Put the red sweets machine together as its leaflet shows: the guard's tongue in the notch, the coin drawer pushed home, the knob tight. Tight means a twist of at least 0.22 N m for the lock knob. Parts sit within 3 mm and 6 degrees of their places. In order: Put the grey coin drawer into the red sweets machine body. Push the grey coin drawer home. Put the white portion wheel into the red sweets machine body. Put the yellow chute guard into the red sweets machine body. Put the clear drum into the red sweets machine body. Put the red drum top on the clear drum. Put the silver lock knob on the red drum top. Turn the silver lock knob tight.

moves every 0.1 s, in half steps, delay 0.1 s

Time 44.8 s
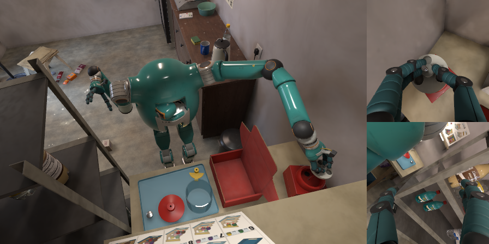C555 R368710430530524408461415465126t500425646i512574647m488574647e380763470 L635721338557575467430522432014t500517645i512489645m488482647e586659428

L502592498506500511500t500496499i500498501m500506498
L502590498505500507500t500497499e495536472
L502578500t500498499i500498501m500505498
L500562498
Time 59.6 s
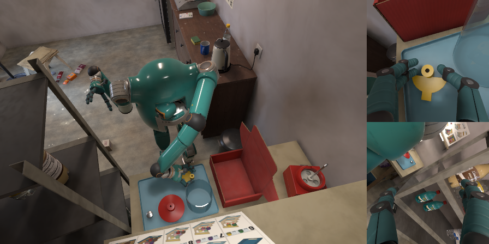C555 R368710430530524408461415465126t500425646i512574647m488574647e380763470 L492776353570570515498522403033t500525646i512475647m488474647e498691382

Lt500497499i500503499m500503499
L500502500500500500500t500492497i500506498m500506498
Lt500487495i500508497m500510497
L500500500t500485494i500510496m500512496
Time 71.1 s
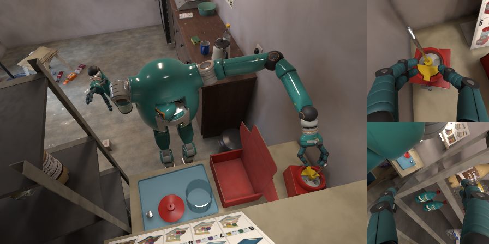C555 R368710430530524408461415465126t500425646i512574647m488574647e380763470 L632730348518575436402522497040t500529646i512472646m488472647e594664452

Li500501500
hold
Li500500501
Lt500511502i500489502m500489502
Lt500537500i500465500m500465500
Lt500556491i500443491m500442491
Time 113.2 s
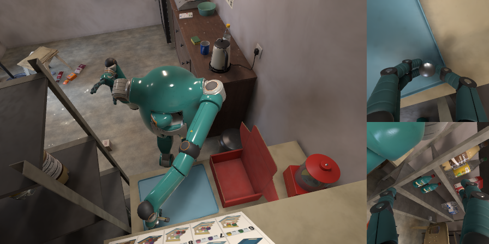C555 R371710445498524403451415480126t500425646i512574647m488574647e396763479 L446777295500600500476501403025t500521644i512481646m488479646e490700351

L525410518502470500500
L536400522502458498500
L548392520502450498500
L556392519501448496500
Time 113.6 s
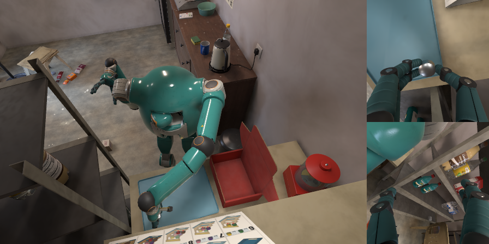C555 R371710445498524403451415480126t500425646i512574647m488574647e396763479 L452757299502600500501500400025t500521644i512481646m488479646e505683346

L563394516501446496500
L569396515499444494500e559416514
L573398512497444492500
L575402512497444492500
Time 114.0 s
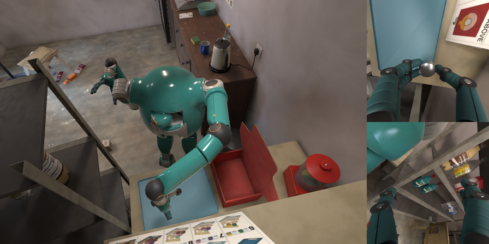C555 R371710444498524403451415480126t500425646i512574647m488574647e396763479 L466734302506600500541498409025t500521644i512481646m488479646e519664347

L579406513495444495500
L583408512493444493500
L585410512491444493500
L587414512491444495500
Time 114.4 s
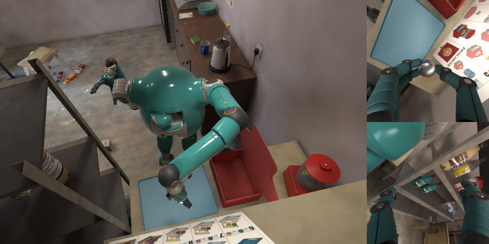C555 R371710445498524403451415480126t500425646i512574647m488574647e396763479 L484714305511599498574491434025t500521644i512481646m488479646e532650354

L593420513489444498500
L598424514488444498500
L602428515488444500500e564462552
L604434517488444502500e566470554
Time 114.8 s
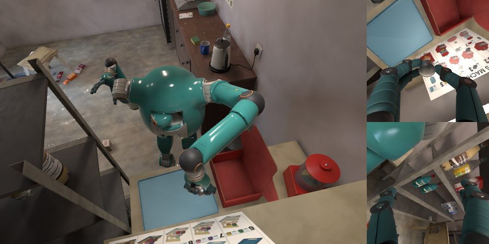C555 R371710445498524403451415480126t500425646i512574647m488574647e396763479 L504696308514599494594485471025t500521644i512481646m488479646e546640363

Re500500500 L609442518488444504500e568480555
L610450518491446506500
L615456519491446508500
L617460521491448510500
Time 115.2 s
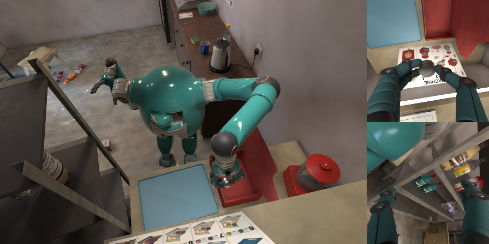C555 R371710445498524403451415480126t500425646i512574647m488574647e396763479 L527684312513599492598488513025t500521644i512481646m488479646e561635376

L619474523493448509500
L620482525496448511500
L622492526498450511500
L622500526502450510500e548526547
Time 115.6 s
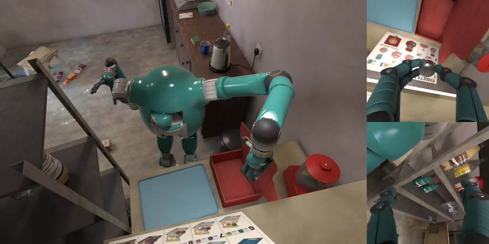C555 R371710445498524403451415480126t500425646i512574647m488574647e396763479 L553679317509599492587497550025t500521644i512481646m488479646e575639387

L622508526502450510500e541526540
L620516528504450510500e537526536
L619526531506450509500e534532533
L617530531503450508500
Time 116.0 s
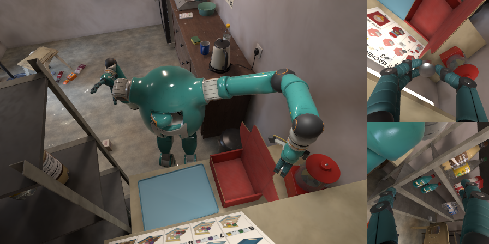C555 R371710445498524403451415480126t500425646i512574647m488574647e396763479 L576681323504600495566501575025t500521644i512480646m488479646e585645396

L615538531505450505500m500514495
L613538534505450503500
L611542532503452504500
L611546532502458502500
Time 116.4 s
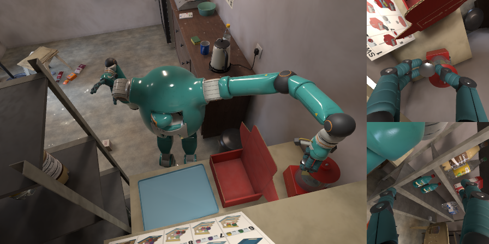C555 R371710445498524403451415480126t500425646i512574647m488574647e396763479 L604689331500600499529501596025t500521644i512481646m488479646e591652401

L611544534502468500500
L611540534502476498500
L602532529500486498500
L589522526
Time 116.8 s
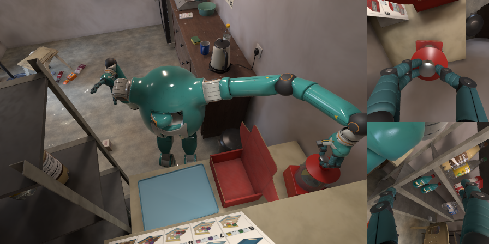C555 R371710445498524403451415480126t500425646i512574647m488574647e396763479 L625697337499600500508500600025t500521644i512481646m488479646e594657403

L566510517
L542504509
L519500503
L506500501
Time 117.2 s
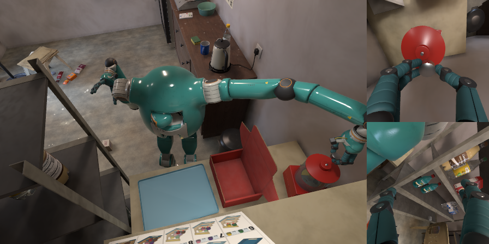C555 R371710445498524403451415480126t500425646i512574647m488574647e396763479 L640700342499600500506500600025t500521644i512481646m488479646e592658397

hold
hold
L490508491501498496500
L479516485501498492500
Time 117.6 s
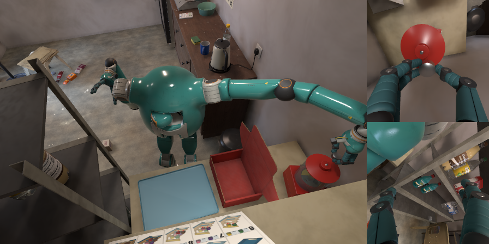C555 R371710445498524403451415480126t500425646i512574647m488574647e396763479 L640700342500600500506500600025t500521644i512481646m488479646e592658397

L475524482500500490500
L477528484500500490500
L486524488
L495514495
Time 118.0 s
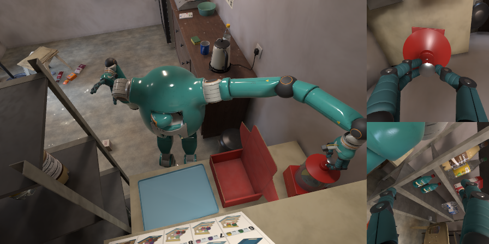C555 R371710445498524403451415480126t500425646i512574647m488574647e396763479 L636706338507600501505499600025t500521644i512481646m488479646e594659401

L500506500500500500500
hold
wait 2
L500500500
L500504500t500486495m500515494
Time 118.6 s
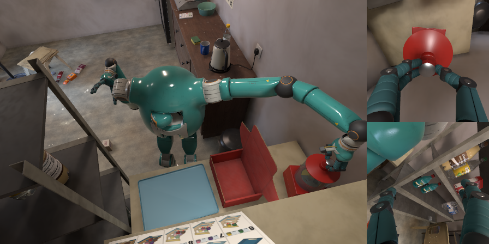C555 R371710445498524403451415480126t500425646i512574647m488574647e396763479 L636707338508600501505499600025t500521644i512481646m488479646e594659402

L500506500
L500506500
L500506500
L500506500
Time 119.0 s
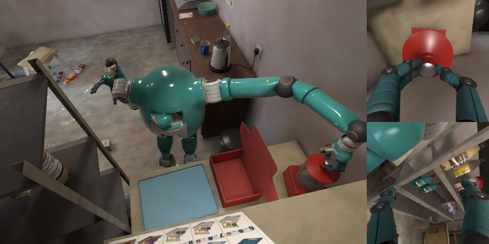C555 R371710445498524403451415480126t500425646i512574647m488574647e396763479 L635708338508600501505499600024t500522645i512481646m488480645e595660402

L502508500
L500500500t500485495i500508498
hold
hold
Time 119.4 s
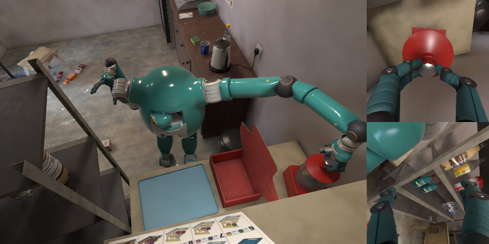C555 R371710445498524403451415480126t500425646i512574647m488574647e396763479 L635708338508600501505499600024t500522645i512482645m488480645e595660402

hold
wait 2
L502500500500504500500
L502500502500526500500
L500500502500552500500
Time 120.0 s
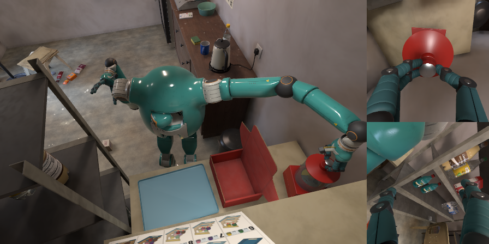C555 R371710445498524403451415480126t500425646i512574647m488574647e396763479 L635708338507600500509499600024t500522645i512482646m488480645e595660403

L500500502502580500500
L500500500502600500500
L500500500500608498500
L500500500500610498500
